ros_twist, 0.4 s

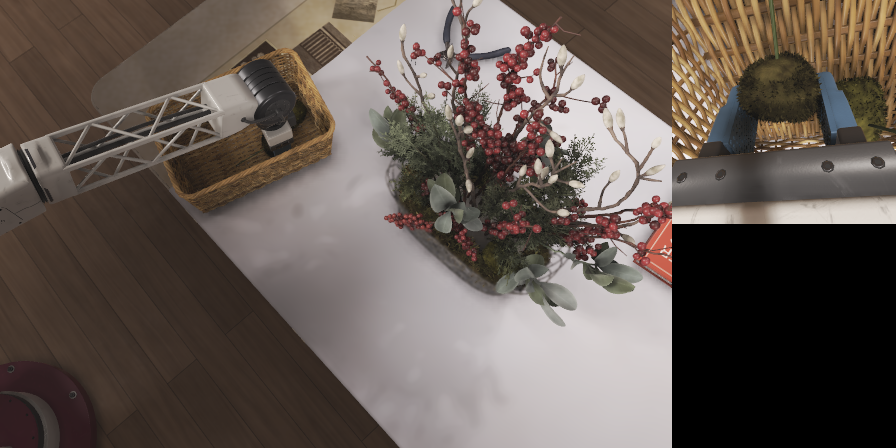R 1212 -167 50, -3 1 -100, 27 96 0, 52. Camera 974 -724 1124, 18 28 -94, 75 -66 -5

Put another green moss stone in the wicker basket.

twist: {linear: {x: 0.004, y: 0.000, z: -0.014}, angular: {x: 0.00, y: 0.00, z: 0.00}}
gripper: {position: 0.042}
